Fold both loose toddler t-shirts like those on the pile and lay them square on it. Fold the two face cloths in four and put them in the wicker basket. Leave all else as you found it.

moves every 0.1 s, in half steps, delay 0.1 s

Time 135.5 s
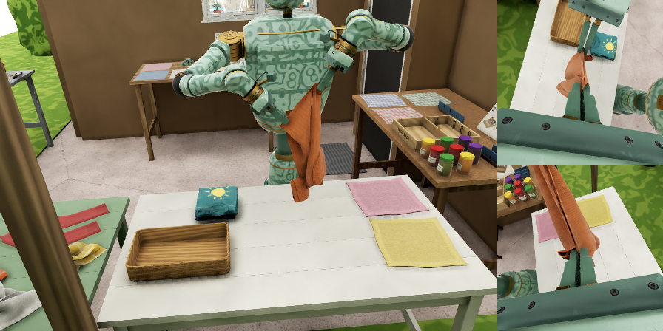C529 R530622546573568498499498400003e439601596 L554596548448586496493500600003e632569598

R503502503500498500500
R501500502
hold
hold
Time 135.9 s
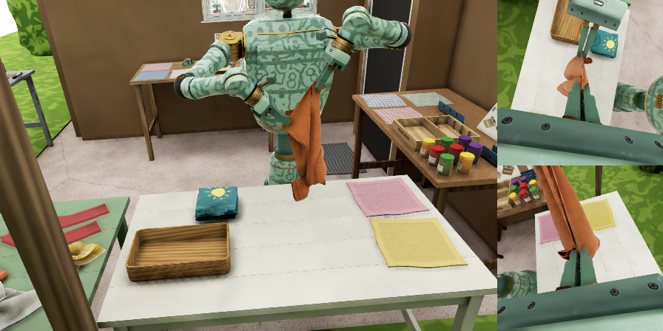C529 R531623546575567500502498400003e440602596 L553595548450587496493500600003e631567598

hold
hold
hold
hold
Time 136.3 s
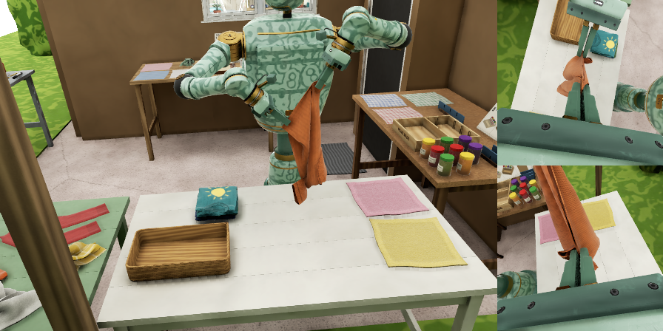C529 R531623546575567500502498400003e440602596 L553595548450587496493500600003e631567598

hold
hold
R502500500
R508504502
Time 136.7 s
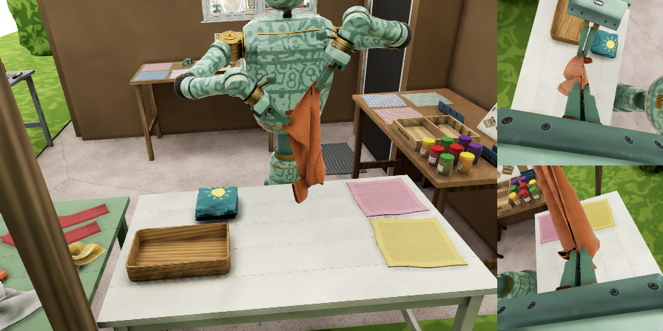C529 R531623546574567500502498400003e440602596 L553595548450587496493500600003e631567598

R514506503
R510504502
hold
hold
